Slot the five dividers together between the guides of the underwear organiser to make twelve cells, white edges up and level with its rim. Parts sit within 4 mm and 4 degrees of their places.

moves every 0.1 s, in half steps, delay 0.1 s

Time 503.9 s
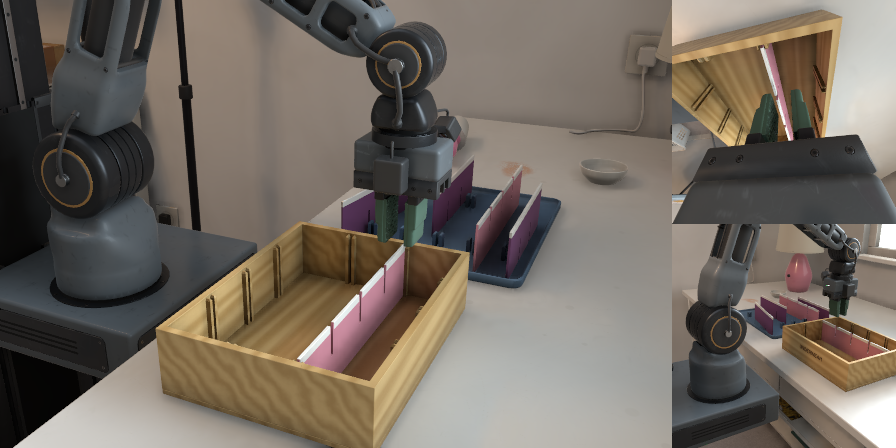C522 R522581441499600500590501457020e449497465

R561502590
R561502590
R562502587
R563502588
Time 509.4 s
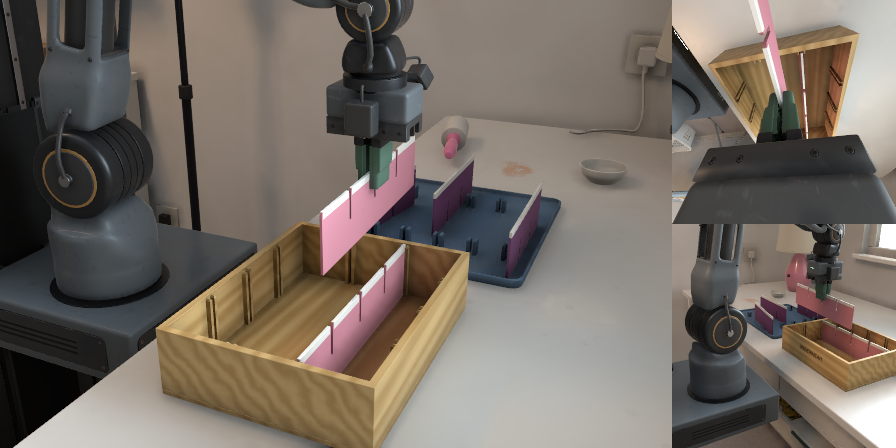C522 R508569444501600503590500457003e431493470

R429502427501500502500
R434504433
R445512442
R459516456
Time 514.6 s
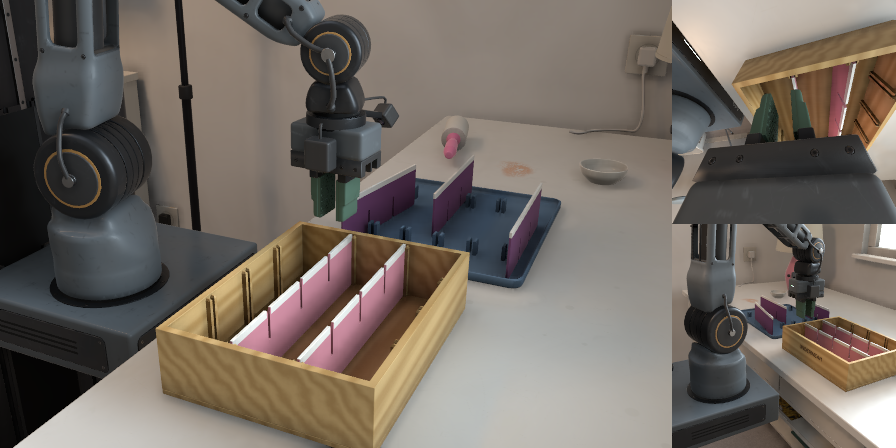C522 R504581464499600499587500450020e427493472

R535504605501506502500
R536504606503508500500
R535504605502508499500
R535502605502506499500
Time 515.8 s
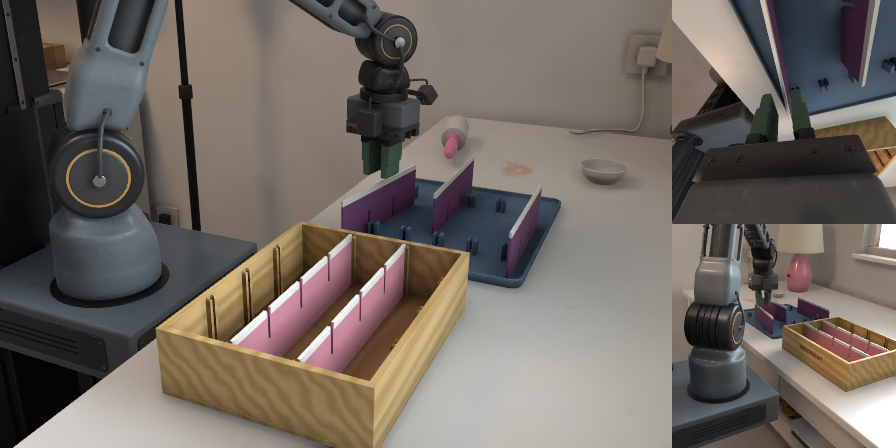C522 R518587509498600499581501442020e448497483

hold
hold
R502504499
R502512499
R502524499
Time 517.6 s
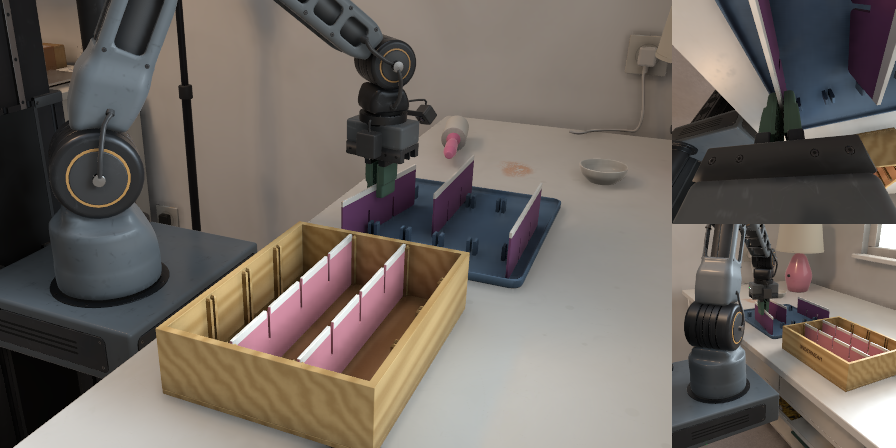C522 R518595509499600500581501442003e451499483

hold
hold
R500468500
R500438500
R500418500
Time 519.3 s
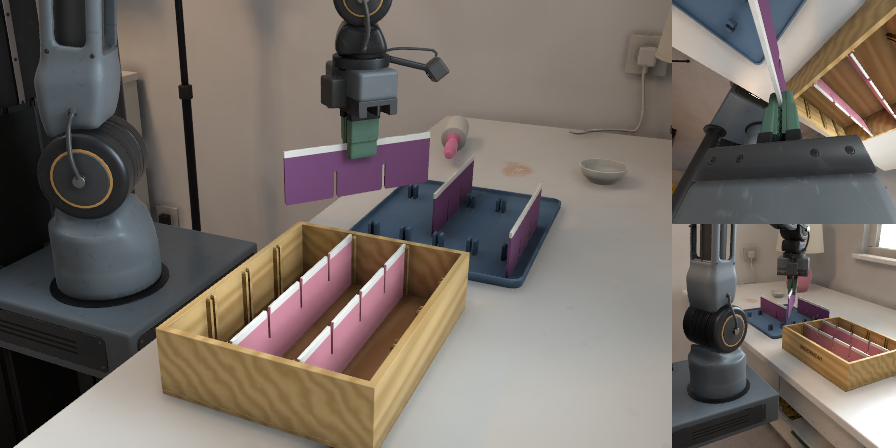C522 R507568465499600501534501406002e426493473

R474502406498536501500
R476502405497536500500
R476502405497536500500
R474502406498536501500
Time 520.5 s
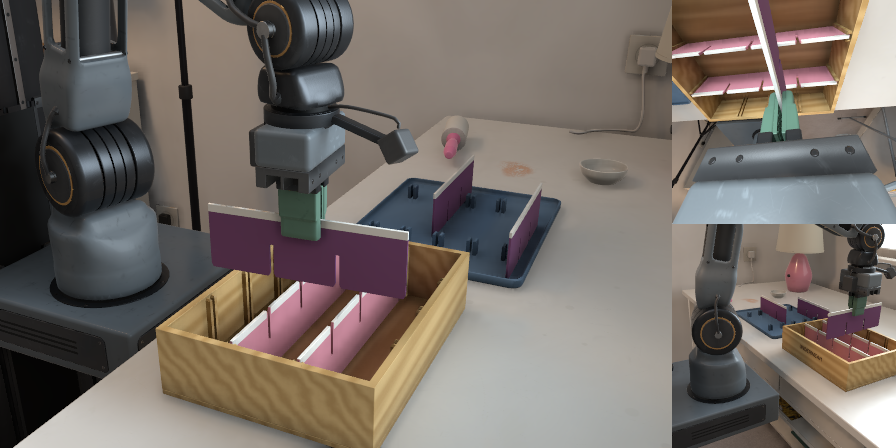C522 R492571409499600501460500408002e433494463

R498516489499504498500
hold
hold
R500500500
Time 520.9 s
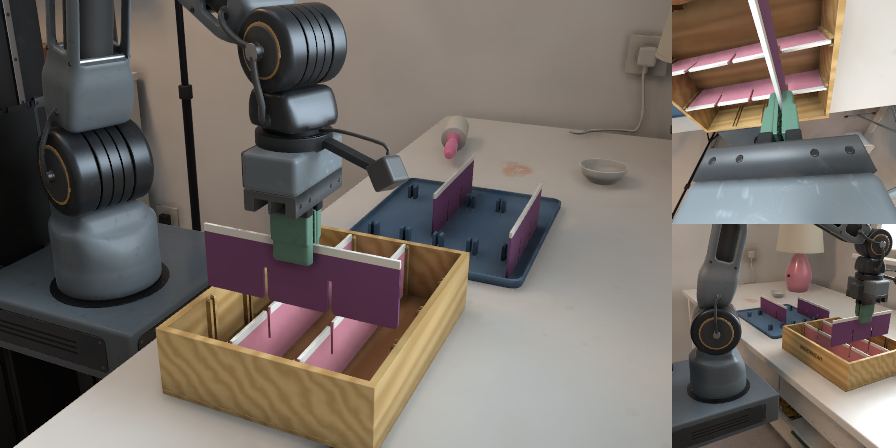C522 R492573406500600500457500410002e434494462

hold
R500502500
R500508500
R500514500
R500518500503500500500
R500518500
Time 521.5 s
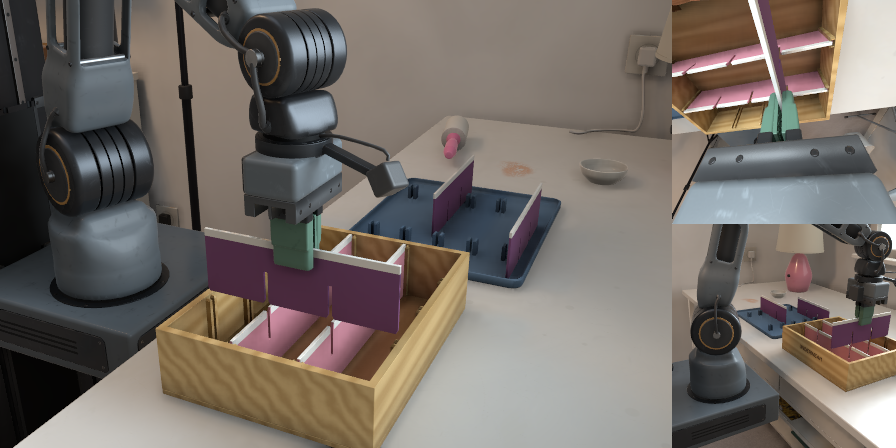C522 R492576406499600501457501410002e435494461

R500522500500500500500
R500528500
R500530500
R500532500
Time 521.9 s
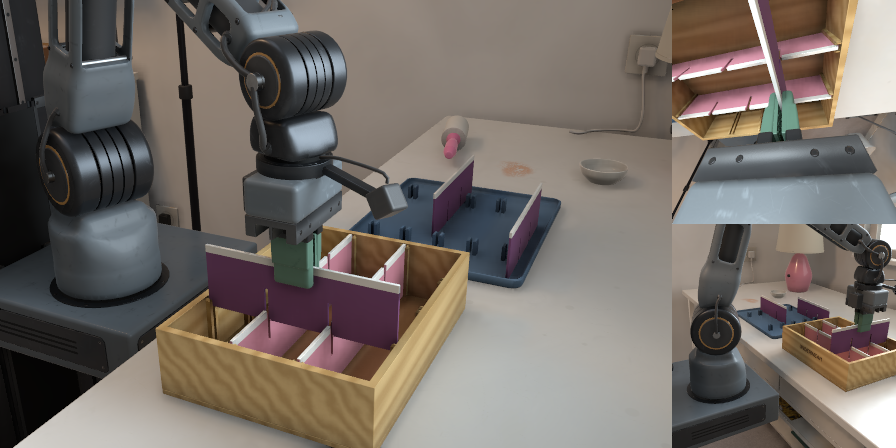C522 R492582406499600501457501410002e436495460

R500532500
R500530500
R500532500
R500532500
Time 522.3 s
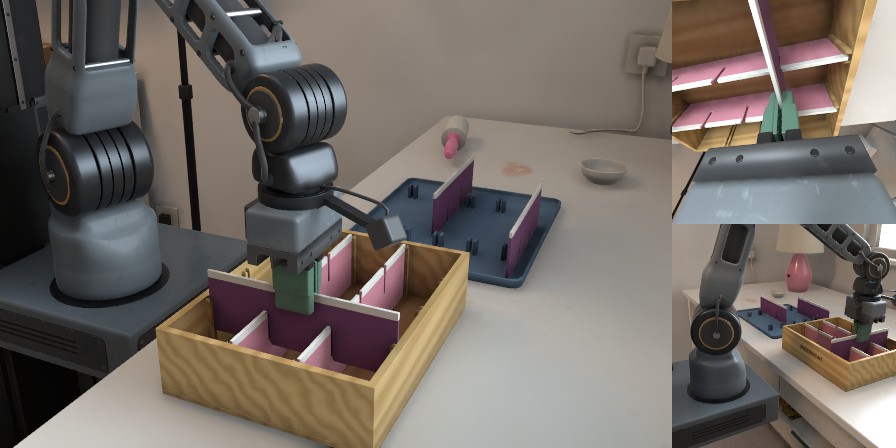C522 R492589406499600501457501410002e439496457

R500528500
R500522500
R500512500
hold
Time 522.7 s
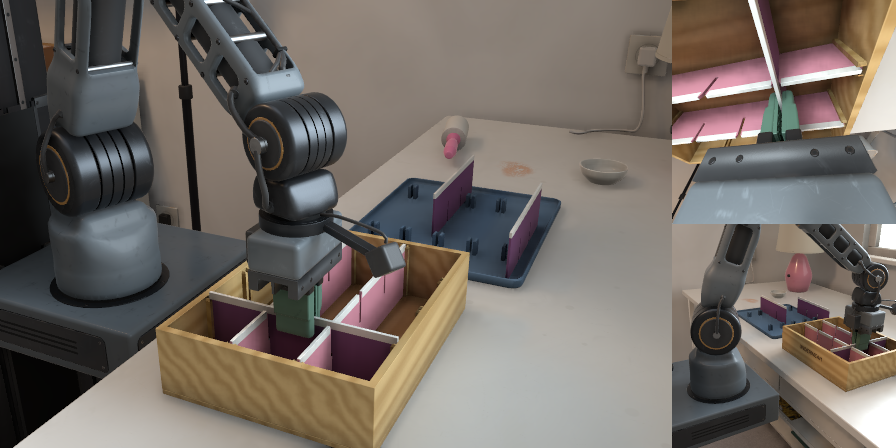C522 R492594406500600501457501410002e440496456

hold
hold
hold
hold
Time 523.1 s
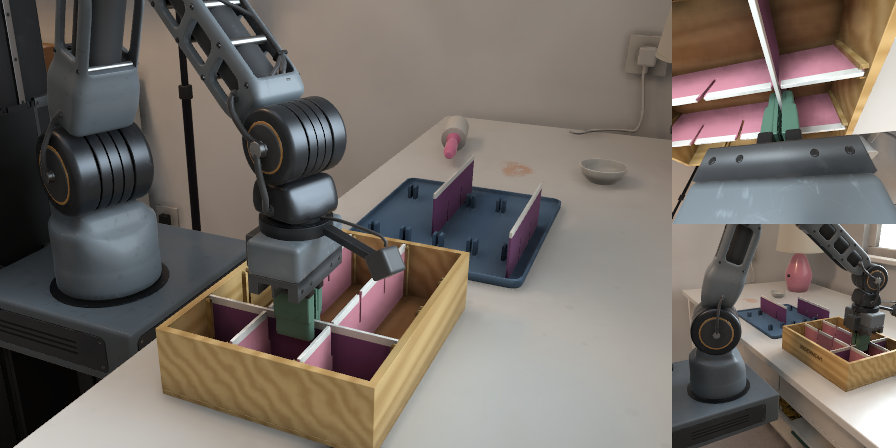C522 R492594406500600501457501410002e440497456

R500500500500500500518
hold
hold
hold
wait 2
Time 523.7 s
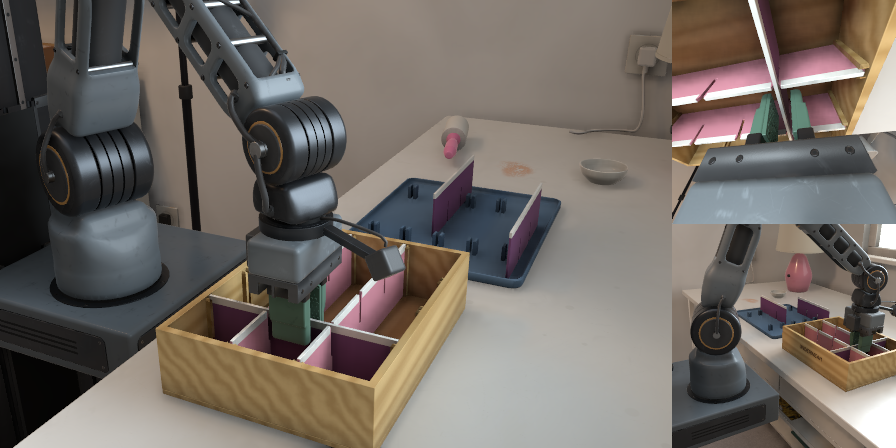C522 R492594406500600501457501410020e440497456

hold
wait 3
R500470500500498500500
R504440505500494500500
R525440526500482500500
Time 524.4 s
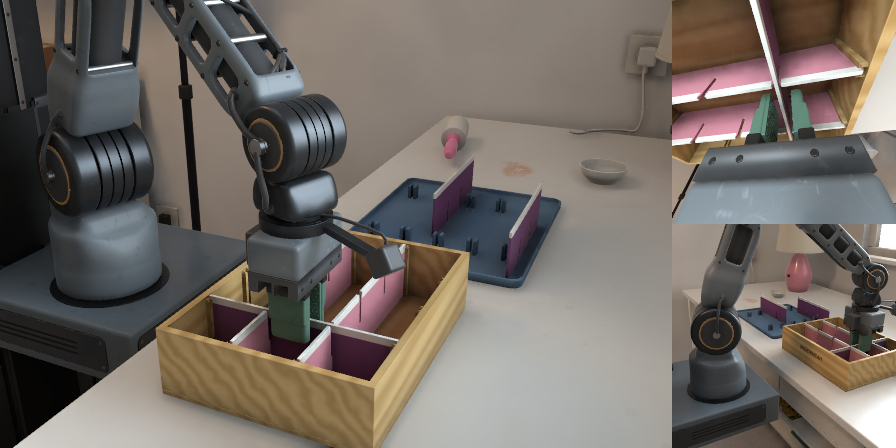C522 R492589406500600501458501409020e438495458

R546458547500470500500
R561478561500462500500
R563492564500460500500
R566500565501462502500
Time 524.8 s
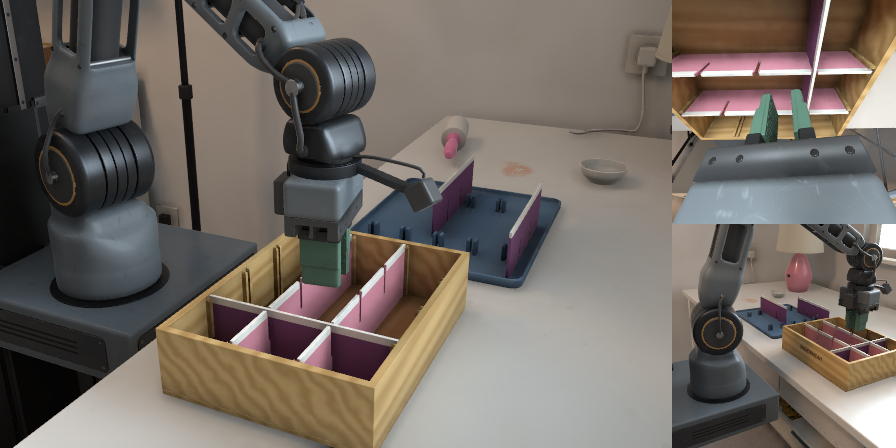C522 R504581419499600500484500401020e439495462

R566502567501462502500
R567502569502462499500
R566502567502462499500
R567502566502462499500
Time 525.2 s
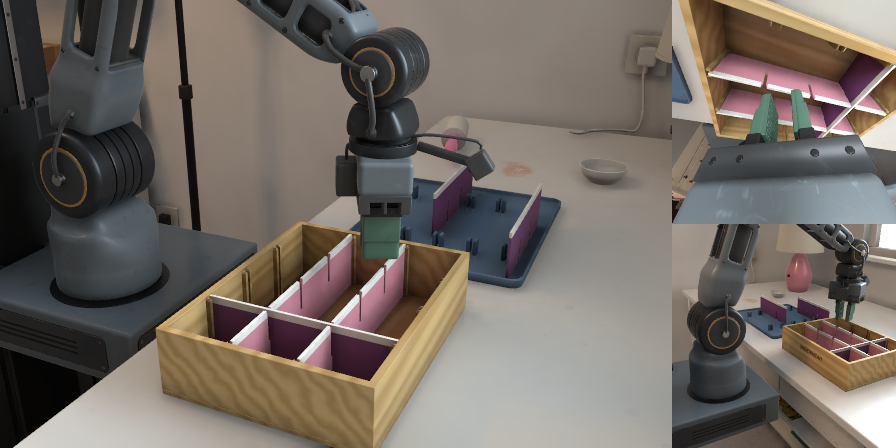C522 R516582432499600501509501400020e446497463

R567502566500462500500
R566502567500462500500
R566502567502462499500
R567500566502462499500
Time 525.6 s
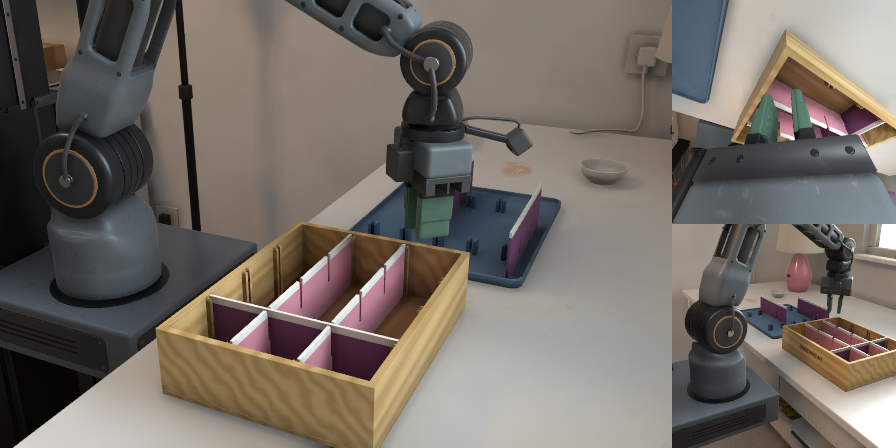C522 R533582449498600500541501409020e456500466

R567500566502462499500
R566502567502462499500
R565502566500462500500
R566500565500462500500
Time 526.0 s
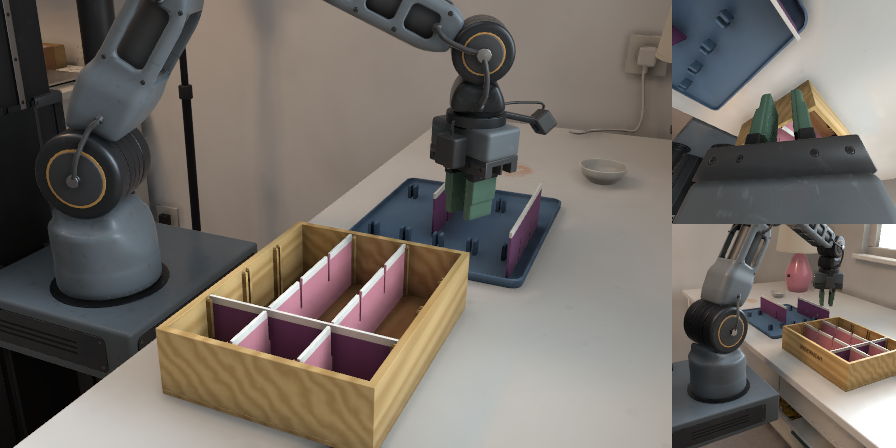C522 R547582463498600500565501424020e466506469

R567500566502462499500
R566502567502464499500
R565506566500464500500
R558514558499466498500
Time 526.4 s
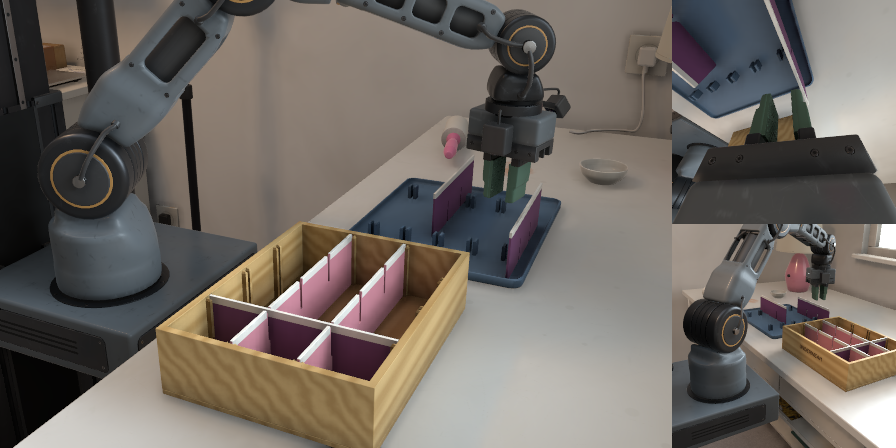C522 R561583478498600500584502445020e478516475

R546520545500472497500
R525520523502484499500
R508516506
R500508500
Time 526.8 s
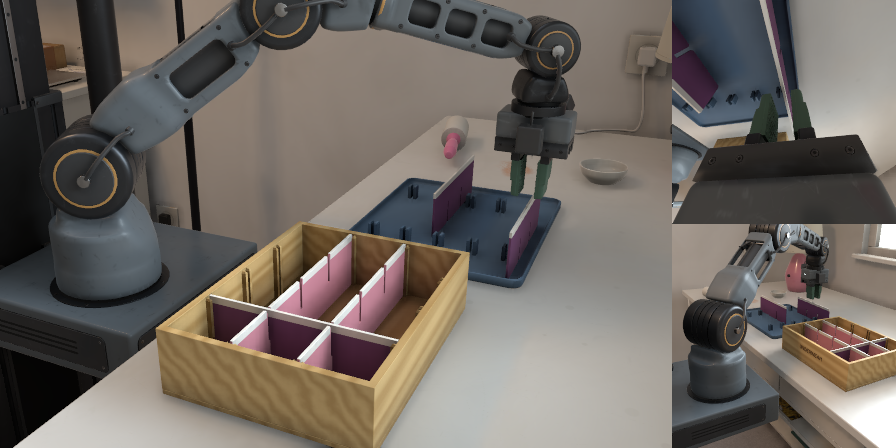C522 R568587484498600500590501457020e484522478

hold
hold
hold
R500506500
R500514500
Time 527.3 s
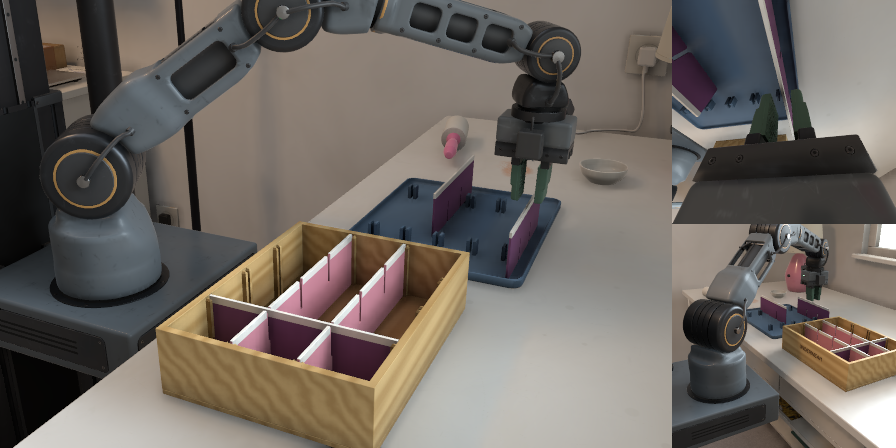C522 R567588484499600500590501457020e484522478

R500526500
R499532498
R499528498
R500518500
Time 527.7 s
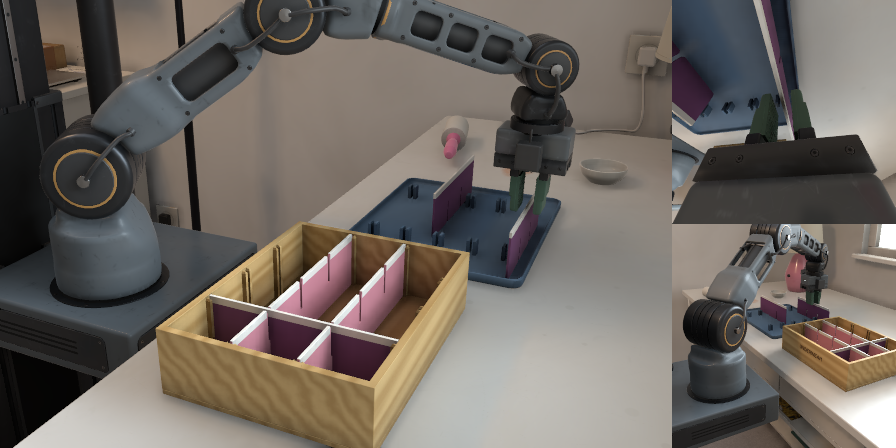C522 R567594484499600500590501457020e485524478

R500510500
hold
hold
hold
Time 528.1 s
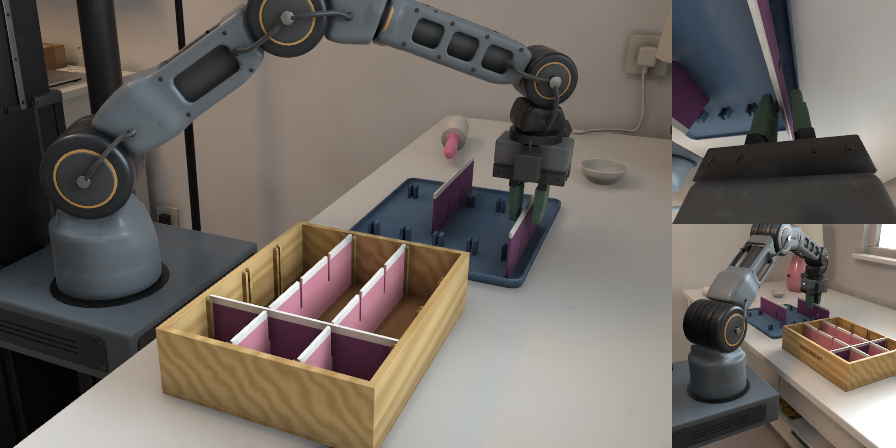C522 R567595484499600500590501457020e485524478

R500498500500500500480
hold
hold
hold
hold
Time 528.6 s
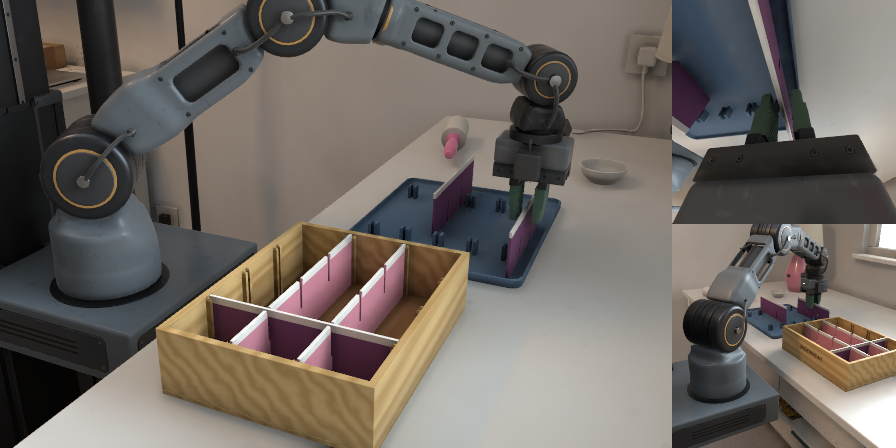C522 R567595484499600500590501457006e485524478

hold
hold
hold
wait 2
R500470500
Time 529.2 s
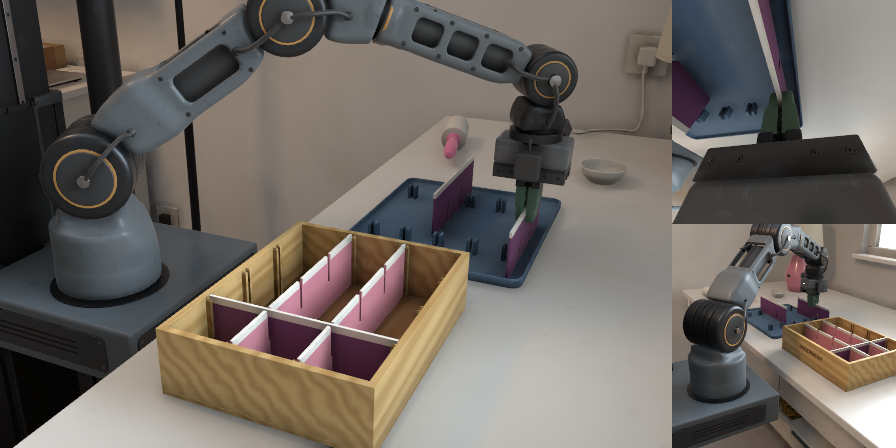C522 R567595484498600500590501457002e485524478

R500438500
R500416500
R499412498500502500500
R489418491500510500500
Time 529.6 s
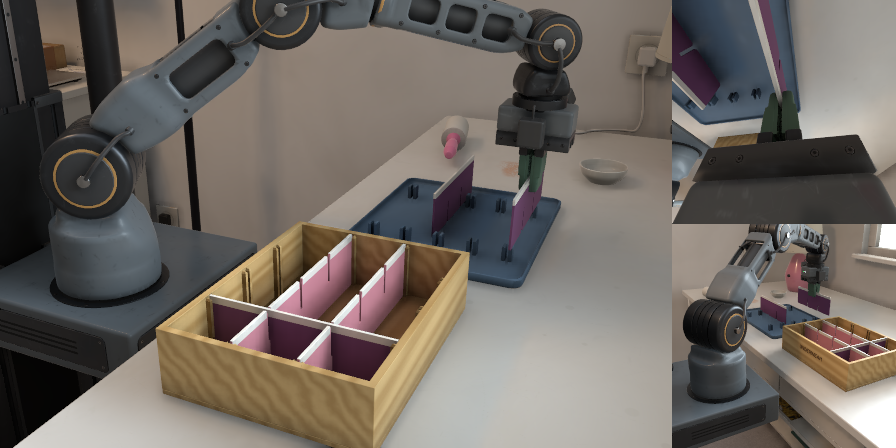C522 R567579484499600500590501457002e483521477

R477432480500520500500
R462456465500528500500
R450478454500534500500
R443494449500536500500
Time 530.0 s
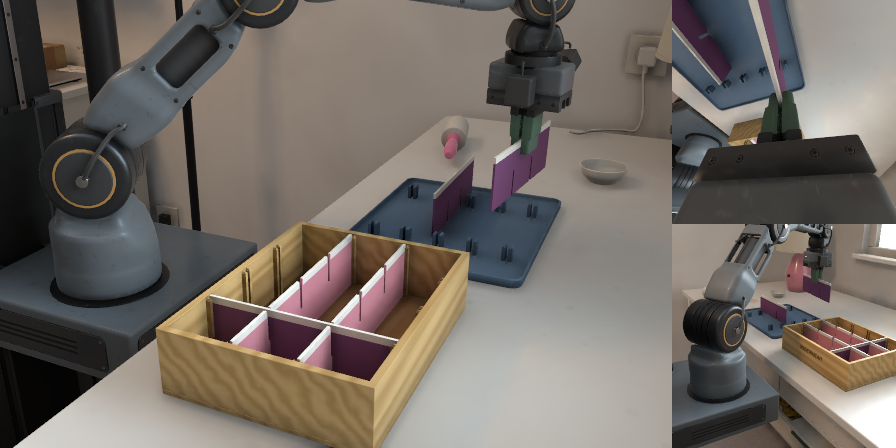C522 R560568477499600500580501439002e475512474

R444500450500534500500
R443502449500536500500
R443500449500536503500
R443500449500536503500
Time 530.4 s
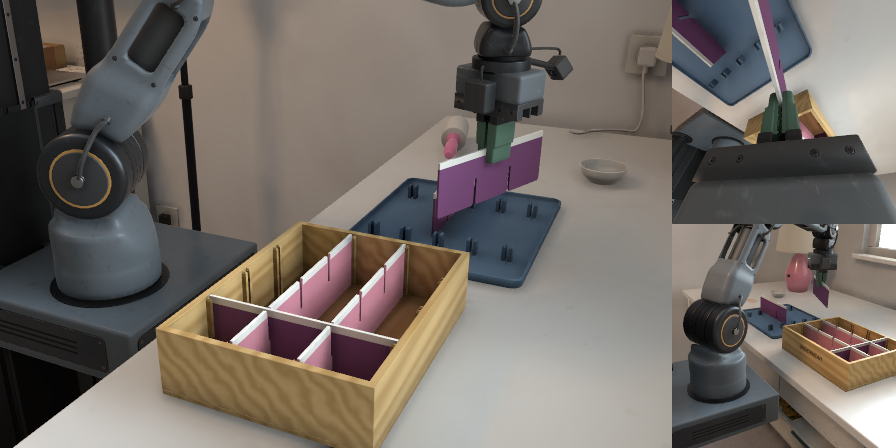C522 R546568465499600501558501418002e464504471

R444502450500536500500
R441502450500536500500
R444500450500534500500
R444500450498536501500
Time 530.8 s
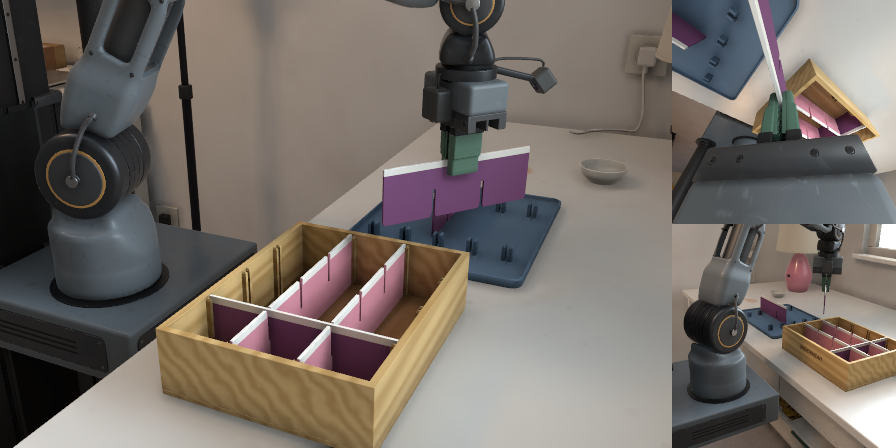C522 R535569455500600501537501407002e453499468

R444500450498536501500
R444500450500536500500
R443500449500536500500
R444502450501536502500
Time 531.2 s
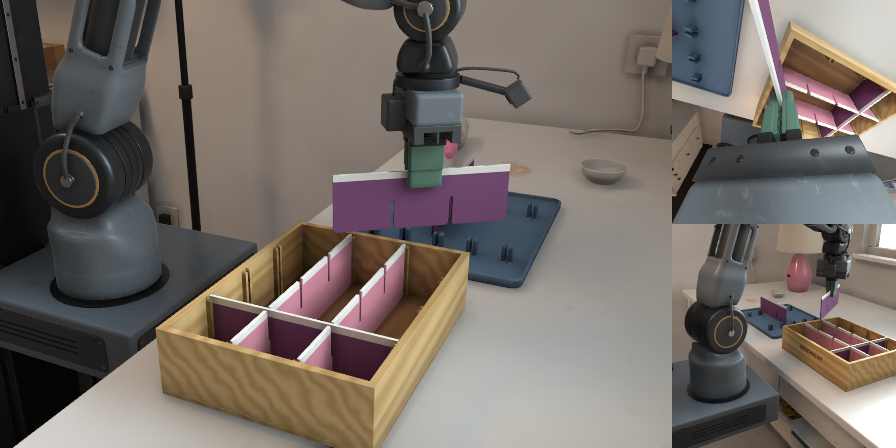C522 R523569444500600501510501401002e444496467

R443502449500536503500
R446500449498534501500
R446500449500536500500
R444502450500536500500
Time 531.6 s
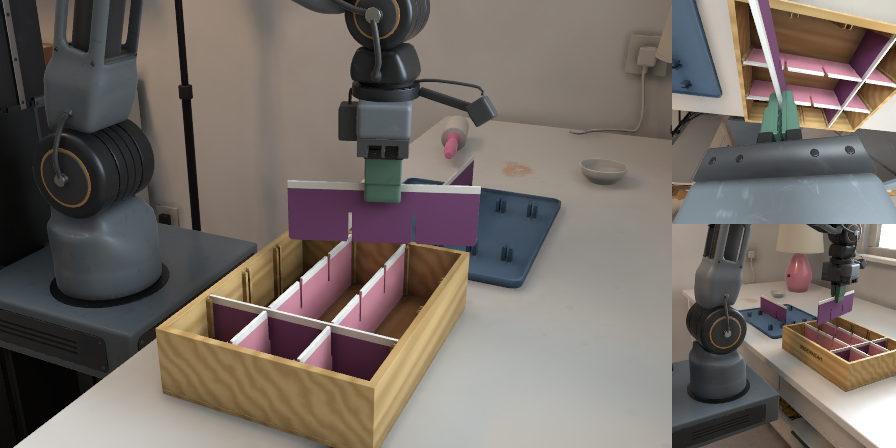C522 R509569431500600502479501402002e437494466

R445506452498534501500
R451510455498532501500
R459516461500528500500
R477518480500516500500
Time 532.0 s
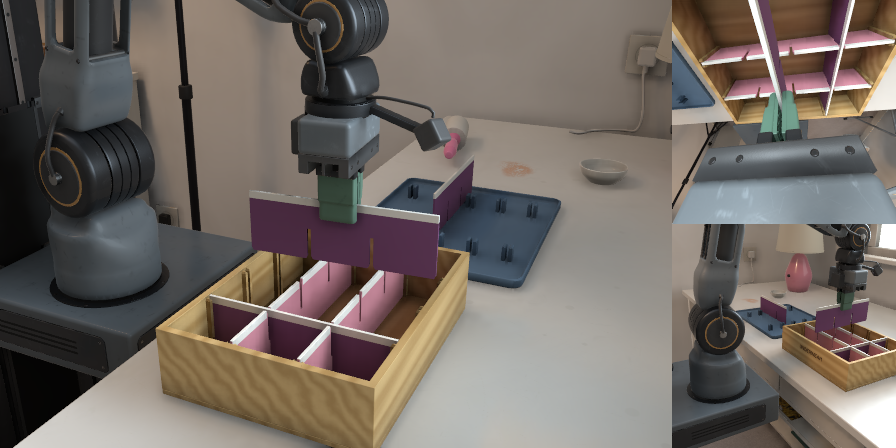C522 R500571423500600501459501409002e432493467

R492514494
R500508500
R500502500500500500500
hold
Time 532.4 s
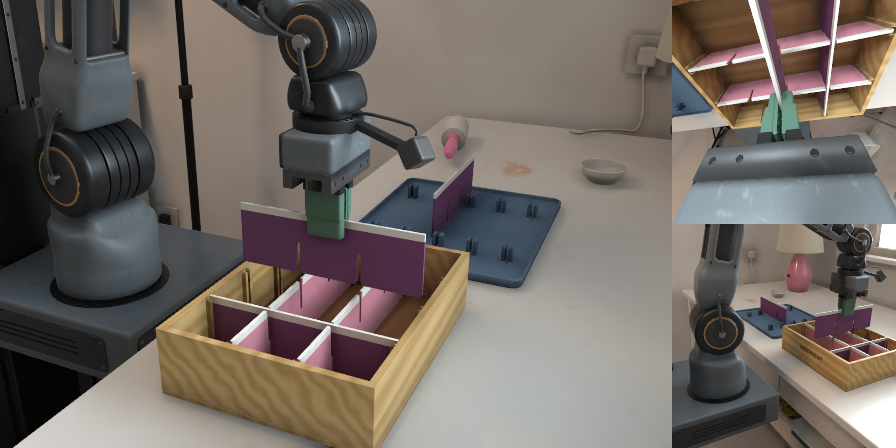C522 R499573422499600501457501410002e433493466

hold
R501506502
R501512502498500501500
R501516502
R500520500
R500524500
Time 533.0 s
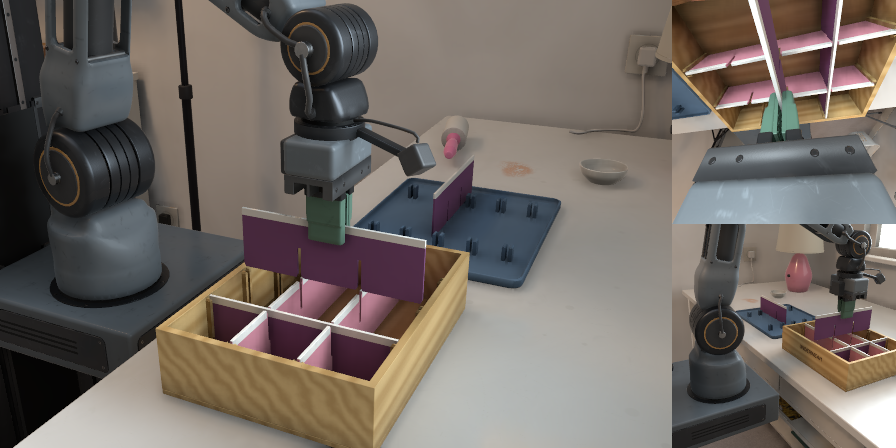C522 R499576422499600501457500410002e434494466

R500526500
R500530500
R500532500
R500532500
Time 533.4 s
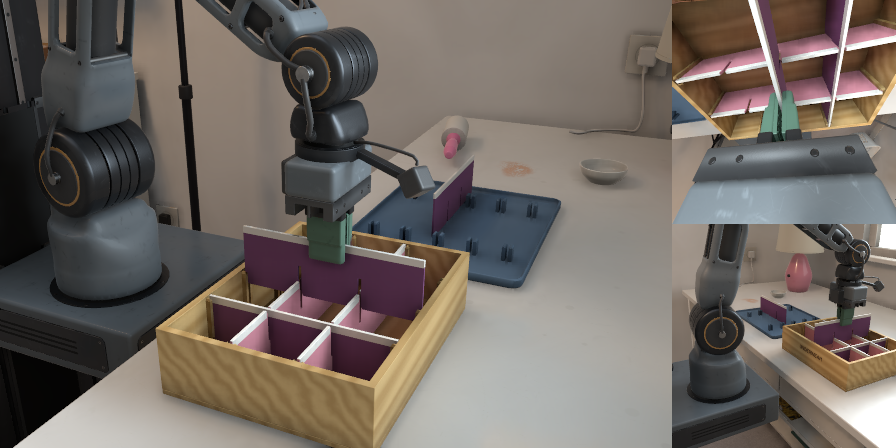C522 R499582422499600501457500410002e436494464

R500530500
R500532500
R500534500
R500528500
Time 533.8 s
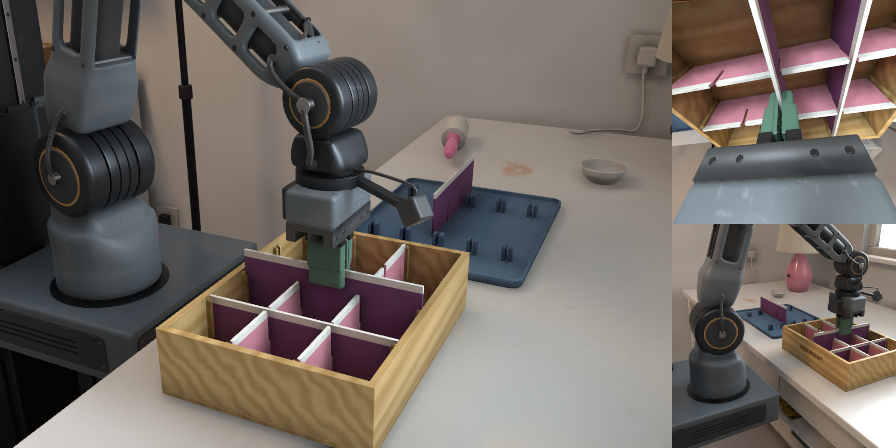C522 R499590422499600501457500410002e439495462

R500522500
R500512500
hold
hold
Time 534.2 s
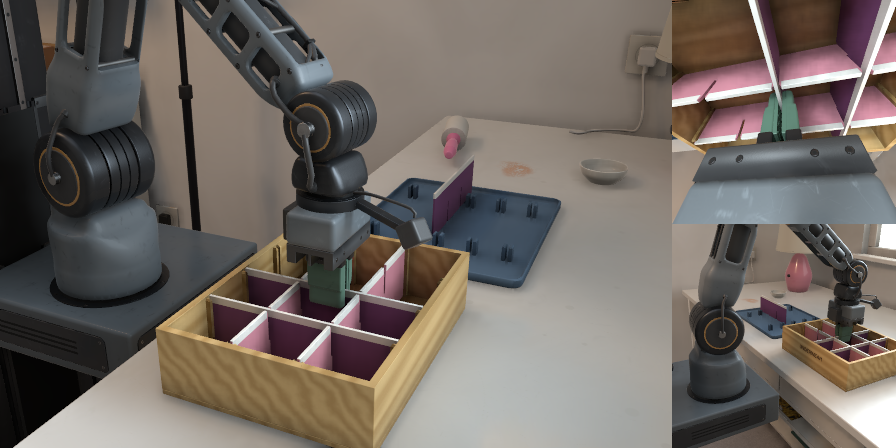C522 R499594422499600500457500410002e440495461

R500500500500500500518
hold
hold
hold
hold
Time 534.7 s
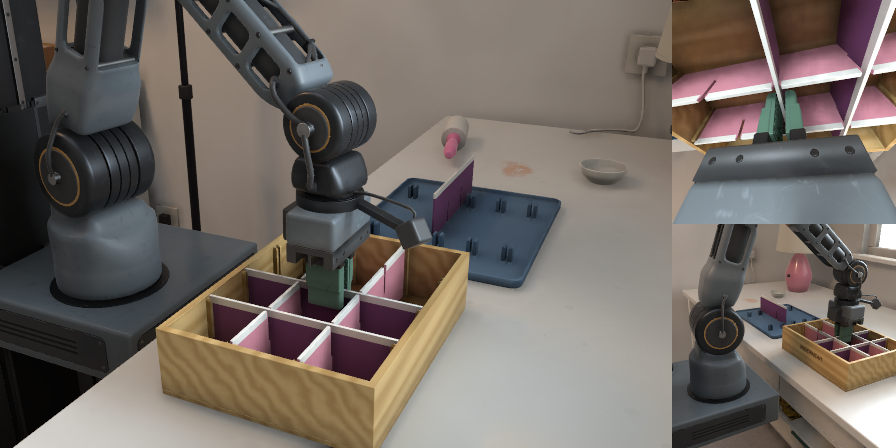C522 R499594422499600500457500410017e440495461

hold
hold
hold
hold
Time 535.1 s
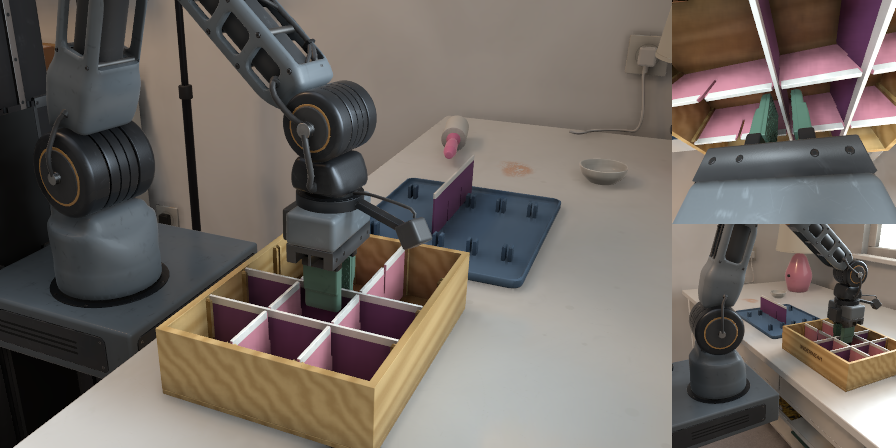C522 R499594422499600500457500410020e440495461

hold
hold
R500468500500498500500
R502440506500494500500
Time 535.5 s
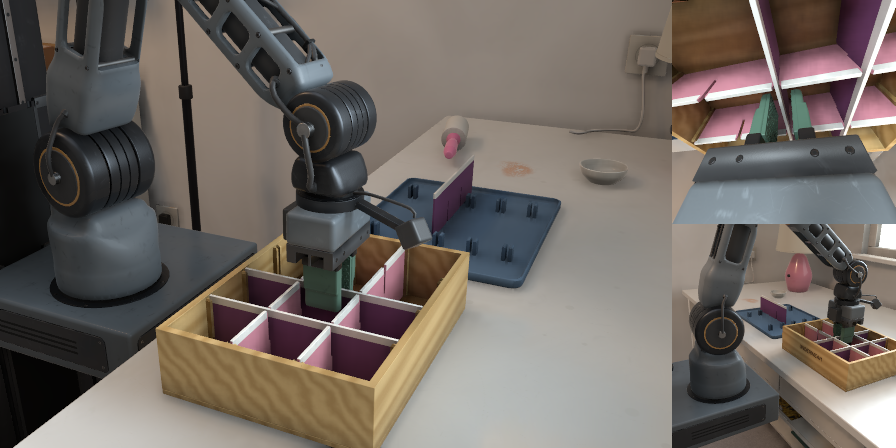C522 R499589422499600500458500409020e439495462

R515440532500482500500
R530458559500470500500
R540478577500464500500
R542494583503460500500
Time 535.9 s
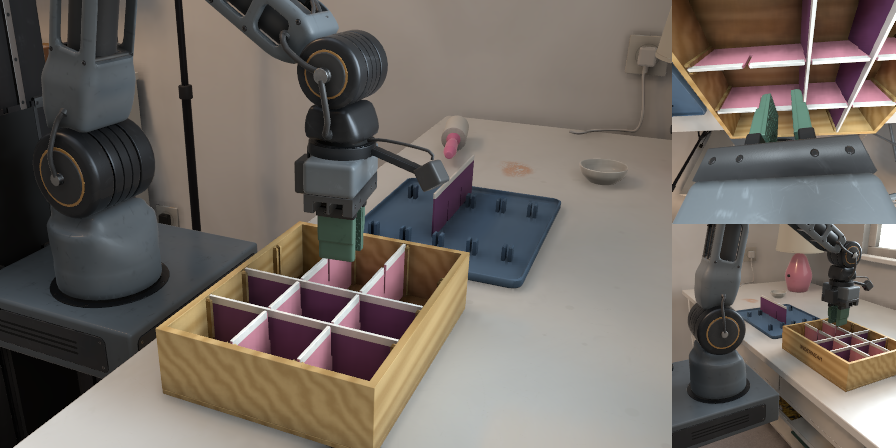C522 R505581434499600500476500403020e436494467

R543502584503460500500
R543502584500462500500
R542502583500462500500
R543502584502462499500
